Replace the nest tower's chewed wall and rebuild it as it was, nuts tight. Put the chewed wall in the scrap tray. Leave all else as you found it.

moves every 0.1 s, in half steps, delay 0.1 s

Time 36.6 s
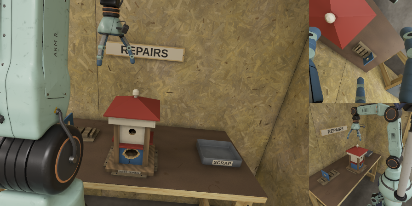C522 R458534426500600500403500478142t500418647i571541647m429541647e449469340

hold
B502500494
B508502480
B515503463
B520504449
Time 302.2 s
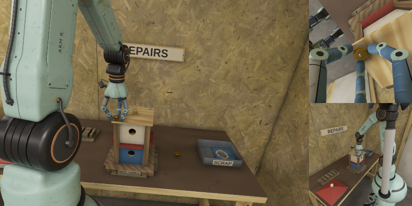C522 R465590418500600500579500561032t500476646i520512646m479512647e447469355

R500500500498398499500
R500500500500396500500
R500500500500398500500
R500500500500398500500
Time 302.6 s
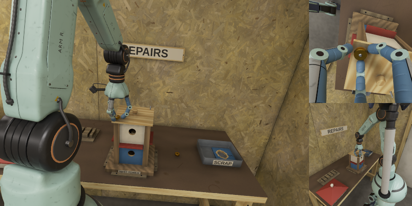C522 R465590418500600500512500599032t500476646i520512646m479512647e447469354

R500500500500398500500
R500500500498398499500
R500500500498398499500
R500500500500396500500
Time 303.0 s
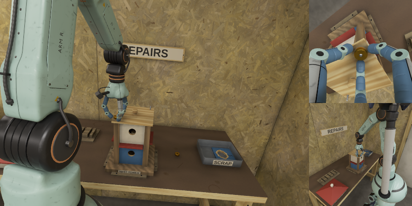C522 R465590418500600500439500579032t500476646i520512646m479512647e447469355

R500500500500396500500
R500500500500396500500
R500500500500396500500
R500500500500396500500
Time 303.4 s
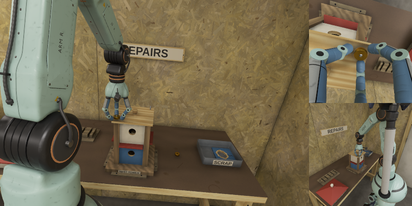C522 R465590418500600500400500502032t500476646i520512646m479512647e447469355

R500500500500396500500
R500500500501398498500
R500500500501404498500
R500500500500440500500
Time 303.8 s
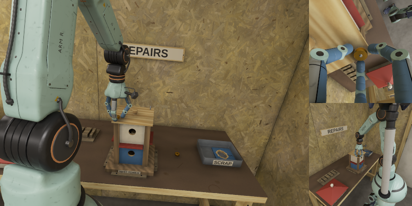C522 R465590418500600501420500440032t500476646i520512646m479512647e447469354

hold
R500500500500498500500
hold
R500500500500496500500t500504500i497498500m504497500
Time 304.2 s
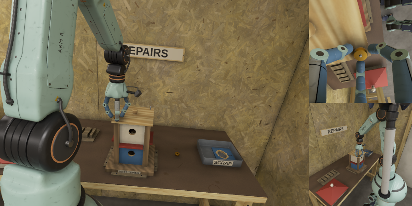C522 R465590418500600500426500433032t500476646i520512646m479512647e447469355

R500500500500472500500
R500500500500452500500t500504500m504497500
R500500500500454500500t500504501i497498501m504498500
R500500500500476500500t500504501i497498501m501500500
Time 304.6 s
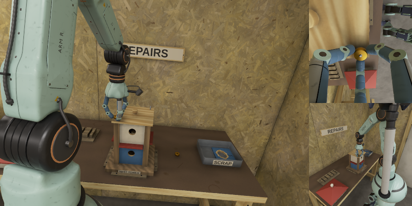C522 R465590418500600500447500415024t500480647i518510646m482510647e447469355

R500500500500528500500t500499500i496498500
R500500500500580500500t500503498i496498498m506497498
R498500499500604500500t500508495i490495494m512493494
R500500500500608500500t500513494i485493491m516489491
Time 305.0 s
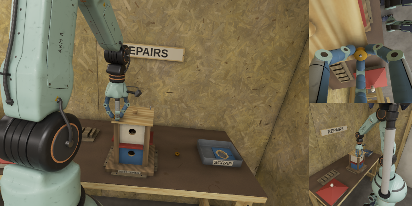C522 R465590418500600500409500458021t500481646i516508646m484510647e447469354

R500500500500608500500t500514494i484493491m517489490
R500498500500608500500
R500498500500608500500m516489491
R500500500500608500500
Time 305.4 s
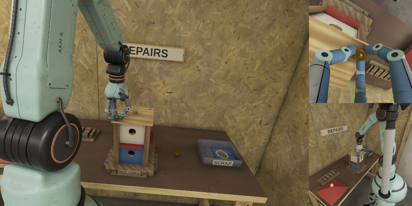C522 R465590418500600500404500528020t500483646i516509646m484509646e447469354

R500500500500608500500
R499498502500610500500
R499498502502606501500
R500500500502608501500
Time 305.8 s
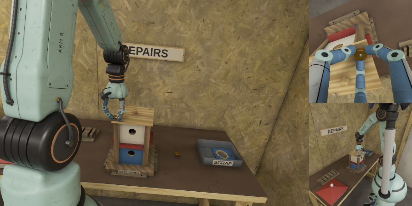C522 R465590418501600500455500589020t500482646i516508646m484509646e447469355

R500500500500608500500
R500498500500608500500
R500498500502610501500
R502500501502610501500
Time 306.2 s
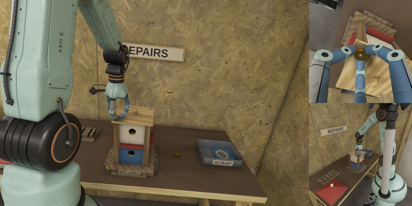C522 R465590418501600500535500594020t500482646i516509646m484509647e447469355

R502500501500608500500
R500498500500608500500
R500500500502608501500i484494492
R500500500502608501500
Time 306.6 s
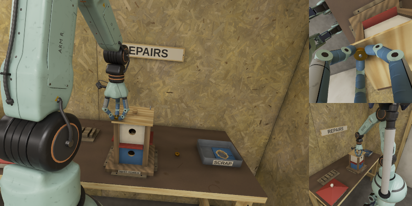C522 R465590418500600500592500539020t500482646i516509646m484509647e447470355

R500498500500610500500
R500500500500610500500
R501500498500608500500
R501500498500606500500
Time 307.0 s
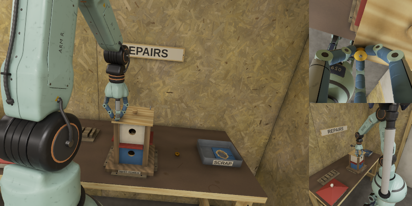C522 R465590418500600500586500449020t500482646i515509646m484509647e448470355

R500500500500608500500
R501500498500608500500
R501500498500608500500
R500500500500600500500
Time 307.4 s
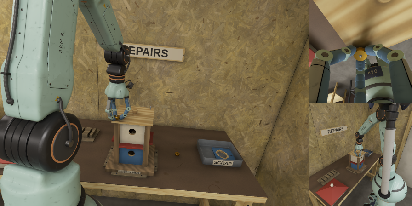C522 R465590418500600500531500405020t500482646i515509646m484509647e448470355

R500500500500562500500
hold
hold
hold
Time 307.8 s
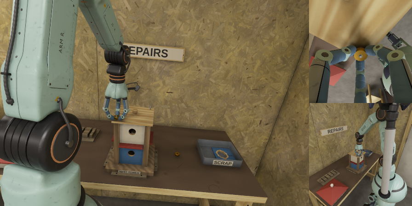C522 R465590418499600500504500400020t500483646i515509646m484509647e448470355

R498500499500512500500t500506497i492496496m508494496
R498500499500514500500t500499500i500499500m501500500
R500500500500472500500t500498500i502501500m498501500
R500500500501424498500t500496500i503503500m496502500
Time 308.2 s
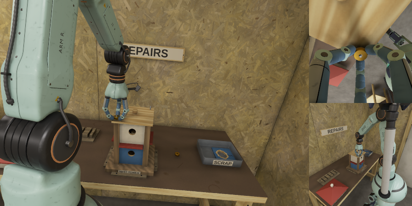C522 R465590418499600500508500400023t500480647i517510646m483509647e448470355

R500500500501402498500t500496500i503502500m496502500
R500500500500398500500m497502500
R500500500500396500500t500498500
R500500500500396500500i501501500m499501500
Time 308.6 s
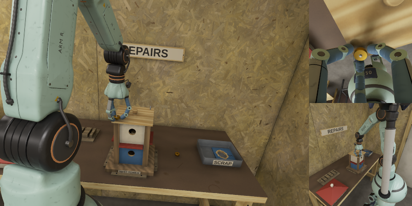C522 R465590418500600500581500442031t500476647i520512646m479511647e447470355

R500500500500396500500i501500500
R500500500500396500500i501500500m500501500
R500500500498396499500i501500500
R500500500498396499500
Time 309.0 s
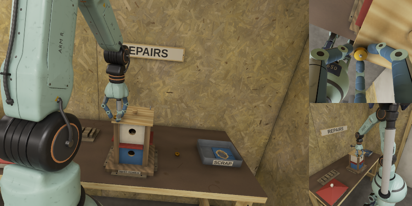C522 R465590418500600500600500507032t500476646i521512646m479512647e447470355

R500500500500398500500
R500500500500398500500
R500500500500396500500
R500500500500398500500
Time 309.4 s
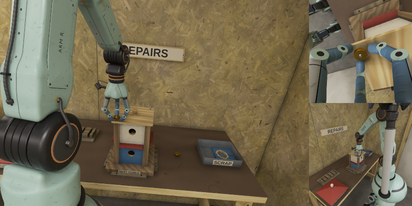C522 R465590418500600500565500576032t500476646i521512646m479512647e447470355

R500500500500398500500
R500500500498396499500
R500500500498398499500
R500500500500396500500
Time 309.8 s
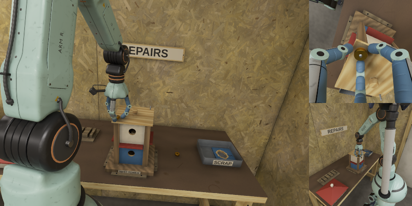C522 R465590418501600500493500600032t500476646i521512646m479512647e447470355

R500500500500396500500
R500500500500398500500
R500500500500396500500
R500500500500396500500
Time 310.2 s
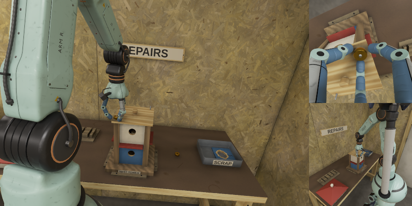C522 R465590418500600501424500565032t500476646i521512646m479512647e447469355

R500500500498398499500
R500500500498396499500
R500500500500398500500
R500500500500396500500
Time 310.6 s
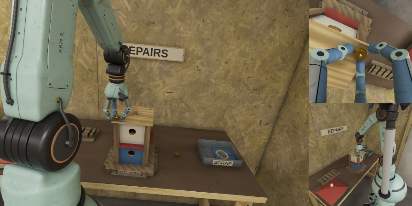C522 R465590418500600500400500493032t500476646i521512646m479512647e447470355

R500500500500396500500
R500500500500404500500
R500500500500440500500
hold
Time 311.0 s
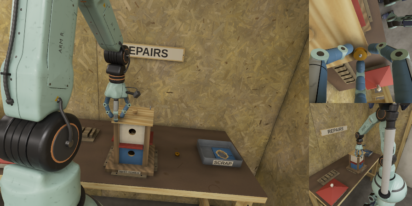C522 R465590418500600500426500433032t500476646i521512646m479512647e448470355

hold
R500500500500500500500
hold
R500500500500496500500t500505500i496498500m505497500
R502498501500474500500
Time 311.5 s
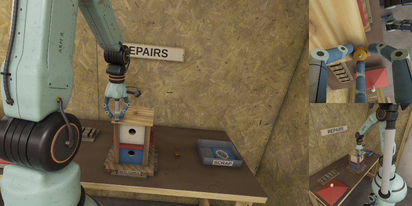C522 R465590418500600500427500432031t500477647i520512646m480512647e448470355

R502498501500452500500t500505500i496498500m505497500
R500498500500452500500t500505500i496498500m505497499
R500498500500474500500t500501500i496497500m501500499
R500498500500530500500t500503499i497498499m505498498
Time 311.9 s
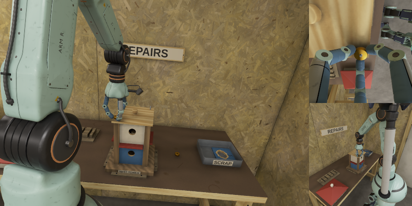C522 R465589418500600500449500414023t500481647i517510647m482509647e448470355

R500500500500582500500t500507496i491494495m511494495
R500500500500604500500t500511495i487493493m515491493
R500500500500606500500t500511495i486493492m515491492
R500500500500608500500t500512494i484492491m516490491
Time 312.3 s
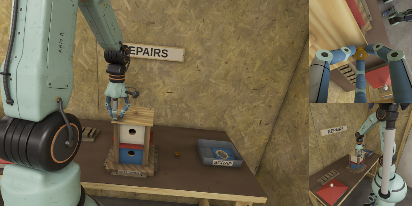C522 R465589418500600500406500467021t500482646i517509647m484509647e448470355

R500498500500608500500i483492491
R500498500500608500500t500512494
R500500500500606500500m516490491
R500498500500608500500
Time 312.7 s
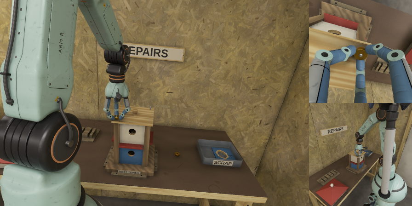C522 R465590418500600500412500547020t500482646i516509646m484509647e447470355

R500498500500608500500
R500500500500608500500
R500500500500608500500
R500498500500608500500
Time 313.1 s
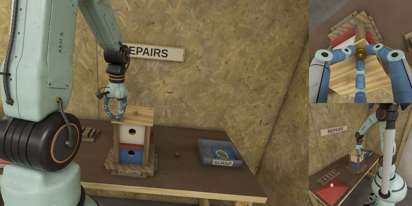C522 R465590418500600500474500597020t500482646i516509646m484509647e447470355

R500498500500608500500
R500500500500610500500
R500500500500610500500
R500498500502608501500
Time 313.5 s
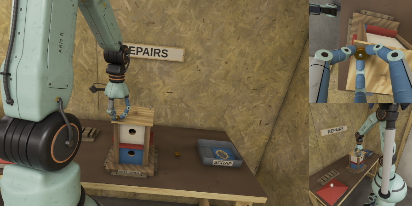C522 R465590418500600499553500585020t500482646i516509646m484509647e447470355

R500498500502608501500
R502500501500606500500
R502500501500608500500
R500498500500608500500
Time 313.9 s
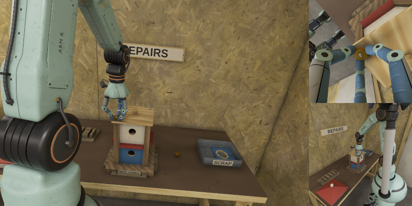C522 R465590418500600500598500519020t500482646i516509646m484508647e448470355

R500498500500608500500
R500500500500608500500
R500500500500610500500
R500500500500608500500
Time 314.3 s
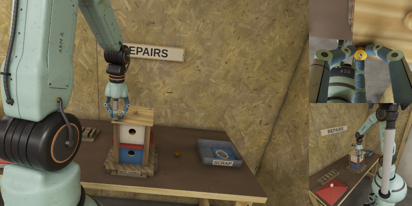C522 R465590418500600500580500440020t500482646i516509646m484508647e448470355

R500500500500606500500
R500498500500608500500
R500498500500600500500
R500500500500562500500
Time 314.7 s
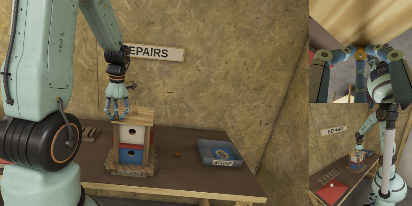C522 R465590418499600500514500401020t500482646i516509646m484508647e448470355

R500500500500522500500
Rt500510496i486494493m513491493
Rt500509496i489495494m511493494
R500498500501502498500t500506497i492496496m508495496
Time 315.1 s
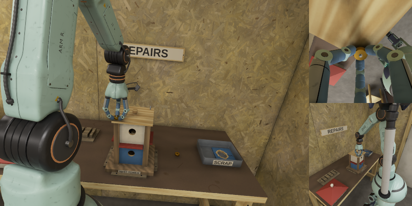C522 R465590418499600500504500400021t500482646i515510646m483508647e448470355

R500498500501512498500t500502499i497498499m503498499
R500500500500512500500t500499500i501500500m500501500
R500500500500470500500t500497500i502501500m498502500
R500500500500420500500t500496500i504503500m496502500
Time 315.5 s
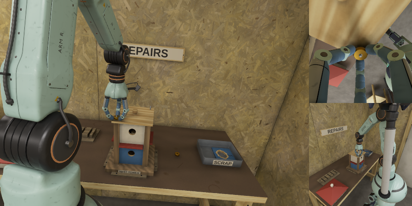C522 R465590418500600500509500400024t500480646i517510647m482509647e447470355

R500500500500396500500i503502500
R500500500500392500500m497502500
R500500500500394500500t500499500i501501500
R500500500500394500500t500499500
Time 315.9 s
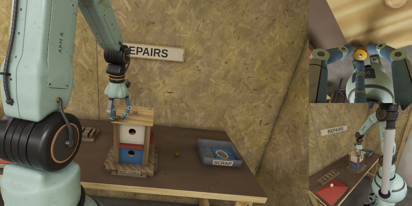C522 R465590418500600500584500445032t500477646i520512647m478512647e447470355

R500500500500394500500t500499500i501500500m500501500
R500500500498392499500
R500500500498392499500
R500500500500394500500
